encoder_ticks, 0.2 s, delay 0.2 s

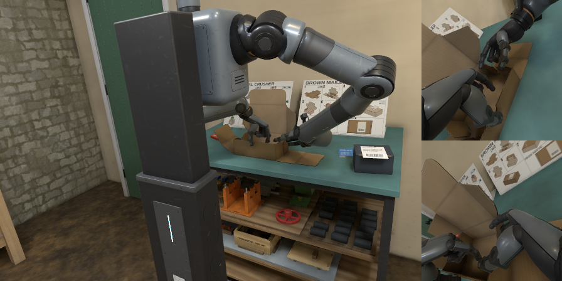R joints 25 63 -75 105 72 17 69, 482 -104 80, 1 96 -27, 98 -7 -21, 49, tips 17 2 123, 28 90 125, 6 43 75, -13 40 66. L joints 9 19 -50 110 9 -71 20, 439 -15 71, -8 7 -99, -79 61 10, 33, tips 17 -13 123, 27 -81 125, 6 -44 75, -13 -41 66. Torso joints 761. Base. Camera -665 -506 482, 79 53 -30, 53 -84 -10
2330,2768,1191,3242,2863,2237,2838,49,17,2,123,28,90,125,6,43,75,-13,40,66,2155,2262,1475,3299,2147,1239,2274,33,17,-13,123,27,-81,125,6,-44,75,-13,-41,66,761,0,0,2048

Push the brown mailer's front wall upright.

2309,2735,1187,3197,2825,2304,2794,49,17,1,123,28,93,125,6,43,74,-13,40,66,2158,2261,1475,3296,2149,1238,2273,33,16,-13,124,27,-81,125,6,-44,74,-13,-41,66,760,0,0,2048
